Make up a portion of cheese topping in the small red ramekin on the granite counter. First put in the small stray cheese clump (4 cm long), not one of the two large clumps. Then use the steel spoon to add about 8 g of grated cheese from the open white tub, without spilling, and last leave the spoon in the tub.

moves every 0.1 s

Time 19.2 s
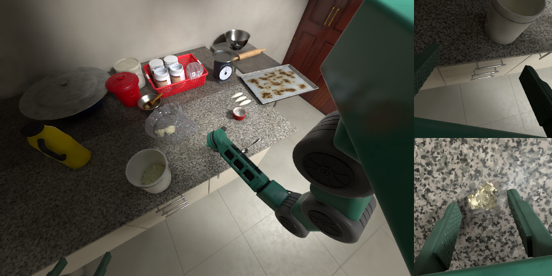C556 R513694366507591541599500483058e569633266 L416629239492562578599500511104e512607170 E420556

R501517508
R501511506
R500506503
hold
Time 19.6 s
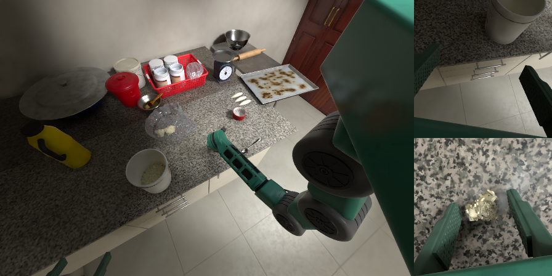C556 R514698368507591541599500483058e567634267 L416629239492562578599500511104e512607170 E420556

hold
R500500499500500499460
R500500499500500499460
R500500500500500500460
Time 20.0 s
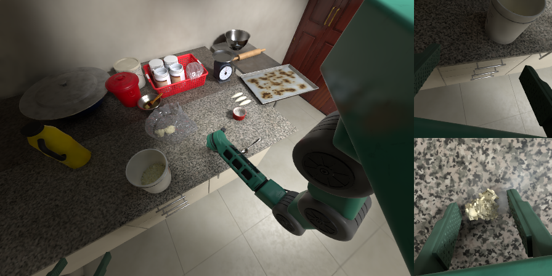C556 R514699367508591542599500483058e567634267 L416629239492562578599500511104e512607170 E420556

hold
hold
R500500500500500500462
hold
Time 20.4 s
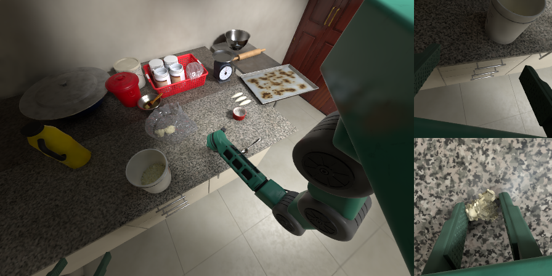C556 R514699367507591542599500483034e567634267 L416629239492562578599500511104e512607170 E420556

hold
hold
hold
R500500500500500500497
hold
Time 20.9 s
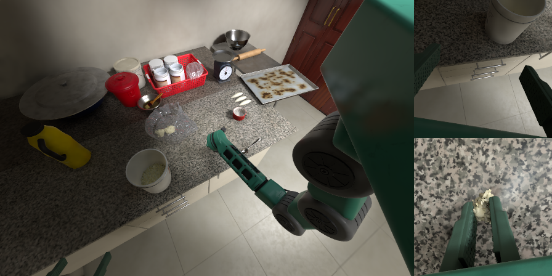C556 R514698368507591542599500483017e567634267 L416629239492562578599500511104e512607170 E420556

hold
R500501500
R500502501
R500503501
hold
R500502500
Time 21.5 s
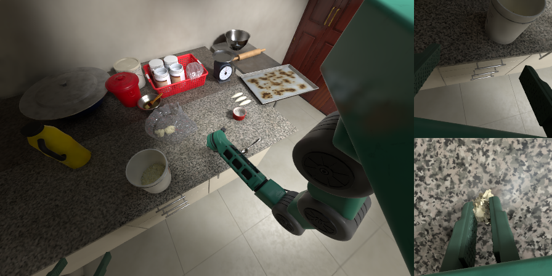C556 R514699368507591542599500483016e567634267 L416629239492562578599500511104e512607170 E420556

hold
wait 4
R500499500
R500489500
R500476501
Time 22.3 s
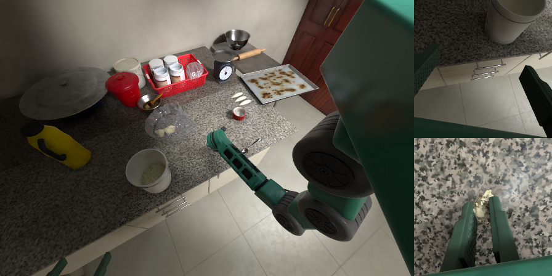C556 R514696368507591541599500483016e567634267 L416629239492562578599500511104e512607170 E420556

R503462506
R508457512500499500500
R516468524499499500500
R523484536498499500500
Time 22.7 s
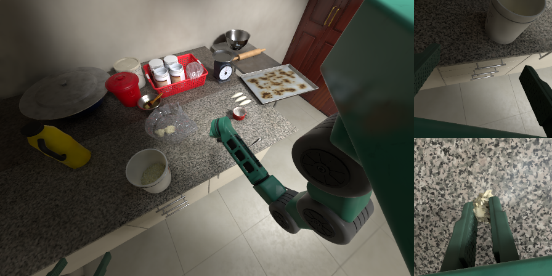C556 R517682373507591541599500484016e565633268 L416629239492562578599500511104e512607170 E420556

R527493543499498500500
R529497544499498500500
R530499543499498500500
R529499545499498500500
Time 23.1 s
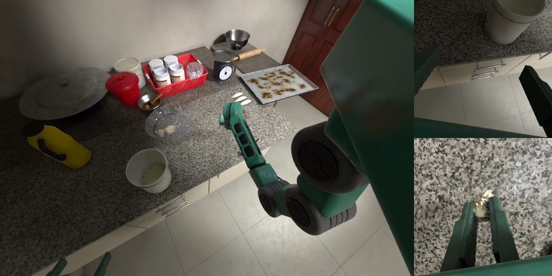C556 R531680394505592539599500487016e557635278 L416629239492562578599500511104e512607170 E420556

R529499544500498500500
R529499544500498500500
R529500544499498500500
R529499544499498500500
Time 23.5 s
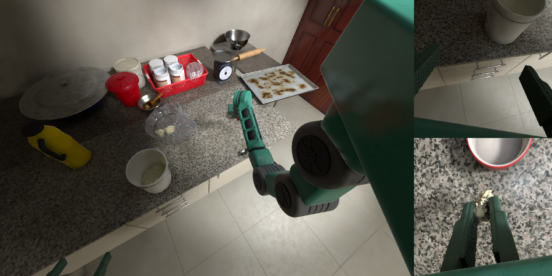C556 R542680411503592538600500490016e554634294 L416629239492562578599500511104e512607170 E420556

R526498541499498500500
R524499536
R518499528500499500500
R511500517
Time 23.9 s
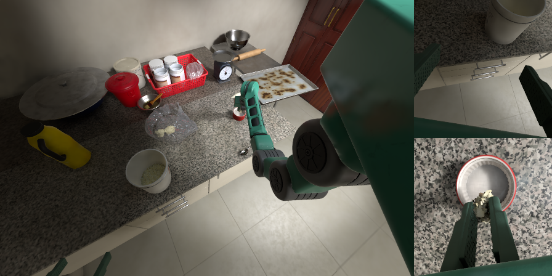C556 R553679427502593537600501493016e555630308 L416629239492562578599500511104e512607170 E420556

R505501508
hold
hold
hold
hold
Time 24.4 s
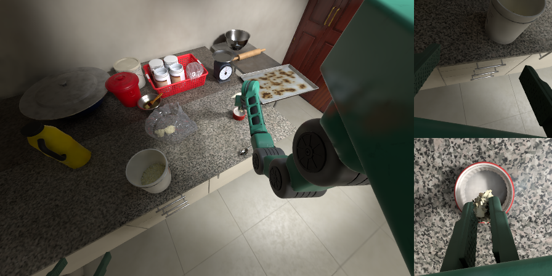C556 R554680428502593537600500492016e555630310 L416629239492562578599500511104e512607170 E420556

R500509501495499500500
R500518501490499500500
R500523502488500500500
R500524502490500500500
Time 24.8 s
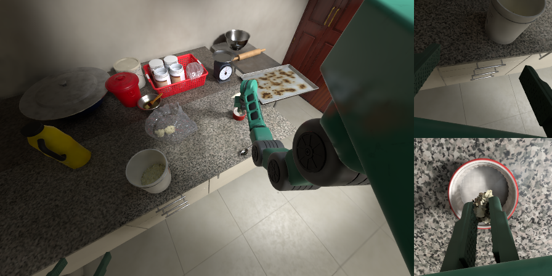C556 R554687428502597524600500493016e555627317 L416629239492562578599500511104e512607170 E420556

R500524503494500500500
R500522504
R500519503
R500514502500500500521
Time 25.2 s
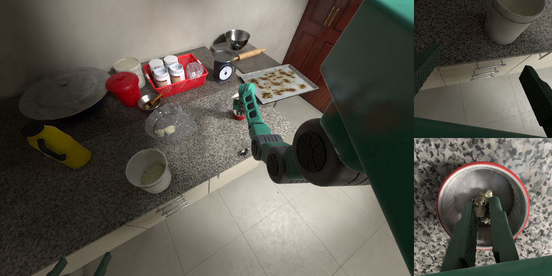C556 R554696430502598521600499493016e555625322 L416629239492562578599500511104e512607170 E420556

R501508502
hold
hold
hold
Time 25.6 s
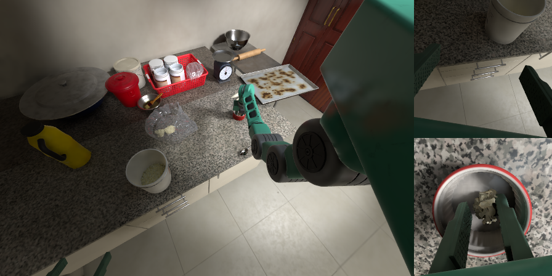C556 R554698430502598521600499493035e555625323 L416629239492562578599500511104e512607170 E420556

hold
hold
hold
hold
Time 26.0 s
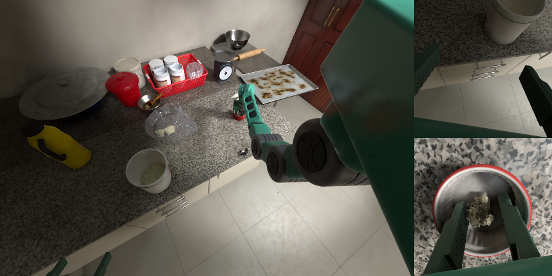C556 R554698430502598521600499493037e555625323 L416629239492562578599500511104e512607170 E420556

hold
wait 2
R500488497
R500475494
R501464490500501501500
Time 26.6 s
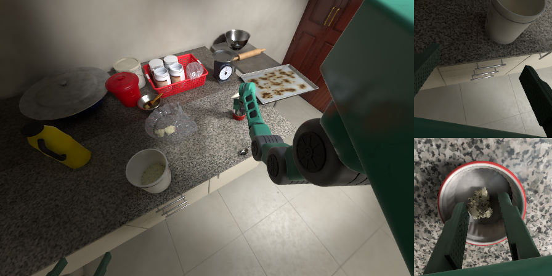C556 R554692429502598521600499493037e555625321 L416629239492562578599500511104e512607170 E420556

R502461484499504501500
R508469474499509501500
R512482466499513501500
R515494461498516500500
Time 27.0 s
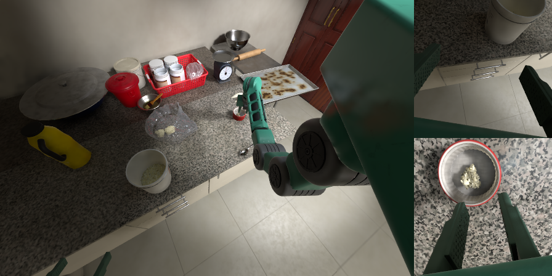C556 R557680419503598521598501482037e556628312 L416629239492562578599500511104e512607170 E420556

R516497462497517500500
R516498463498517501500
R516499462498517501500
R515499461497517501500
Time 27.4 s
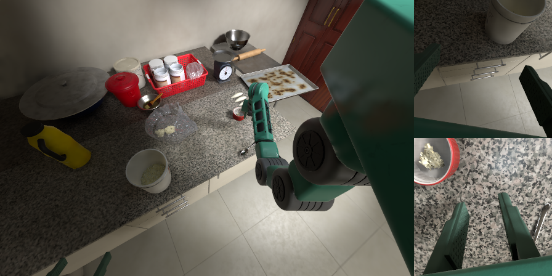C556 R562678405506598518592502461037e557632299 L416629239492562578599500511104e512607170 E420556

R515498462497517500500
R516498462498518500500
R516499461498518501500
R515499462498516501500
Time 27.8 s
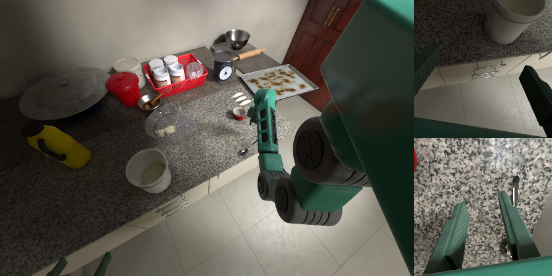C556 R569677387509599513578501437037e557633286 L416629239492562578599500511104e512607170 E420556

R514499464498515500500
R512499472498513500500
R508499481499509500500
R504499491499505500500
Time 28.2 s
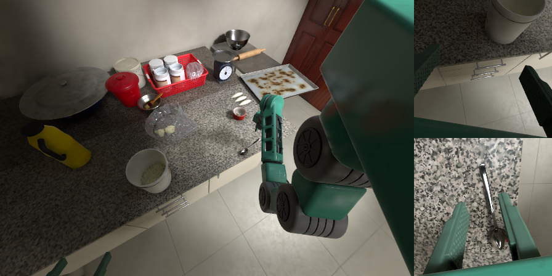C556 R574676375510599510565501424037e556633277 L416629239492562578599500511104e512607170 E420556

R501501496
hold
hold
R498508498496499505487
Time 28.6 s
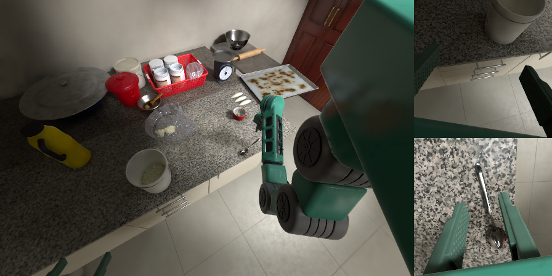C556 R574677374510599508564500423037e556633277 L416629239492562578599500511104e512607170 E420556

R497516497492499510500
R497519497490499512500
R495519497489499512500
R495520496489499512500
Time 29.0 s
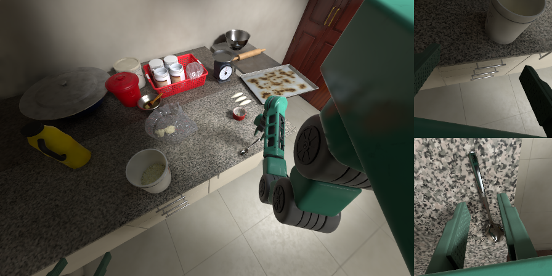C556 R573685373492599493565500424031e557633284 L416629239492562578599500511104e512607170 E420556

R495520497489499512500
R495520496490499512500
R495520496491499511500
R495520495494500508500
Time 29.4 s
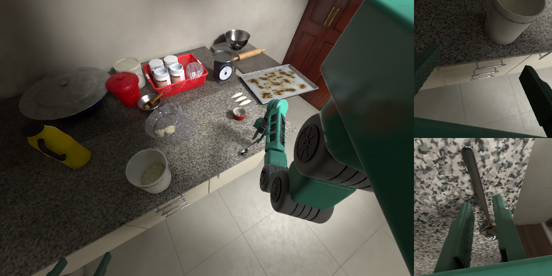C556 R571693371478595480566500425024e560632293 L416629239492562578599500511104e512607170 E420556

R495519496497500504500
R495518496
R496515496500500500476
R498508498
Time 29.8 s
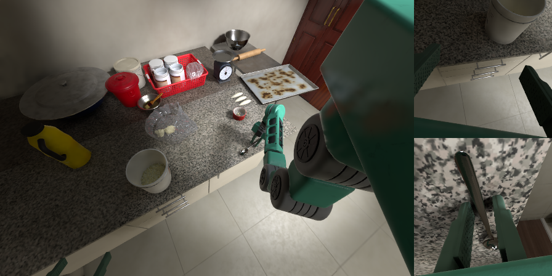C556 R569700370474594477566500425024e560633293 L416629239492562578599500511104e512607170 E420556

R499503499
R499504499
hold
R500502499
